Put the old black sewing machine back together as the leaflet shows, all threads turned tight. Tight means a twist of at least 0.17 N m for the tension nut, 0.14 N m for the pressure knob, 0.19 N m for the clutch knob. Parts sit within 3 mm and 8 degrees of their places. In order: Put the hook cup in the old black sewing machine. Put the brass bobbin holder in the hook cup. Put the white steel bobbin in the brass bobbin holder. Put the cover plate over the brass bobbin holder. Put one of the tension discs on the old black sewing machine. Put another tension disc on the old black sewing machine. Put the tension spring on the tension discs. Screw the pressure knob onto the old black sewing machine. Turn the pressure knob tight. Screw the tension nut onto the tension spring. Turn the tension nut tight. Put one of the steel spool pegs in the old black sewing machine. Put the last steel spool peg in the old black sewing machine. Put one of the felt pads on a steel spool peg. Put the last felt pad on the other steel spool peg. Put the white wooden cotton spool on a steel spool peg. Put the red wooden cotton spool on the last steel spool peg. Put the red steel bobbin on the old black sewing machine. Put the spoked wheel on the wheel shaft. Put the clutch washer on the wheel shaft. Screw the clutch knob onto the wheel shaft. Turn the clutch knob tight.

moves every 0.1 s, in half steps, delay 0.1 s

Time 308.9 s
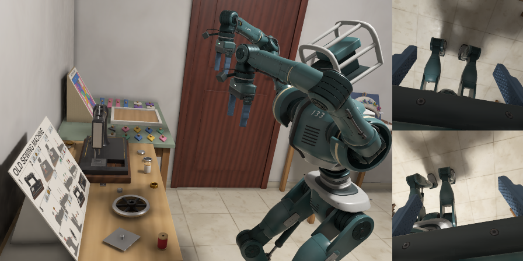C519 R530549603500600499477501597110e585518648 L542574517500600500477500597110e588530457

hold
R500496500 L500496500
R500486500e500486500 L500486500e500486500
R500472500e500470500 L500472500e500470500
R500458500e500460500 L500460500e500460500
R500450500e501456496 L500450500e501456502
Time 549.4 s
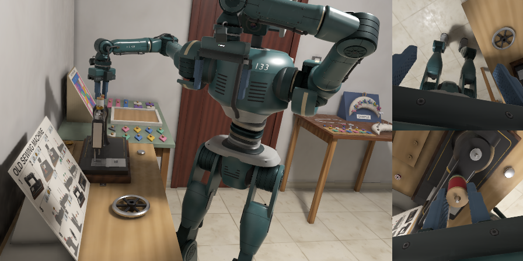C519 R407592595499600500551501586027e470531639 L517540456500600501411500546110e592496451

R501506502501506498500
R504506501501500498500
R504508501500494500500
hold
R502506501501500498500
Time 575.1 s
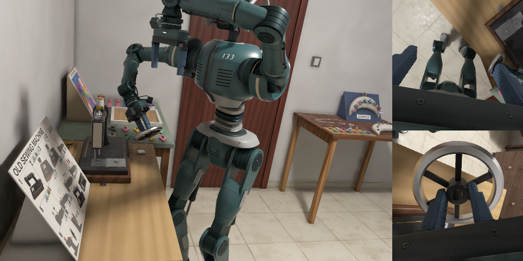C519 R463619585556569453553427456031e430545678 L480540517500600501427500568110e551496493

R471482596484518483500
R464482591482518484500e541442529
R455482587481518486500
R445482586479520485500
R437484583479520485500
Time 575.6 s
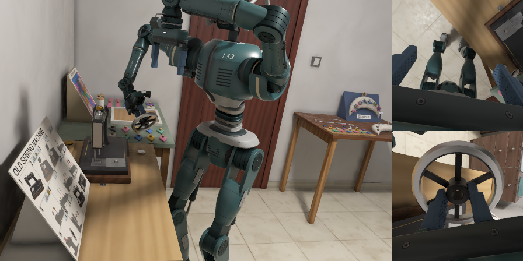C519 R454615611555553435534415459031e441524687 L480540517500600501427500568110e551495493

R431484577479520485500
R426486572477520485500
R419486567477520487500
R414484562477520487500
R409484552474520488500
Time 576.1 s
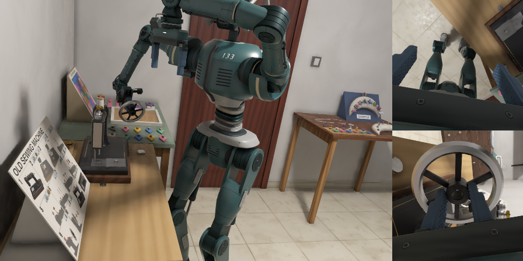C519 R434611632545532417515405472031e441526688 L480540517500600501426500568110e551495493

R405486538472522489500
R406492515472522489500
R413498490472522489500
R429502472478516491500
R448504465487510494500
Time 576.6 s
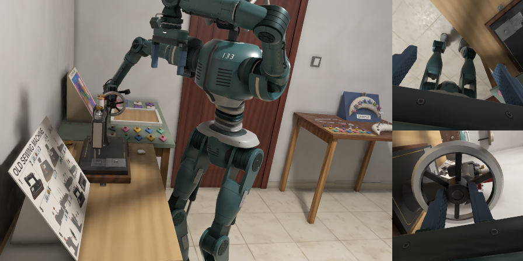C519 R409609640528506404502400494031e433542682 L480540517500600500427500568110e551495493

R466504469492506498500
R480504475
R491502483
R497498489
R499498496
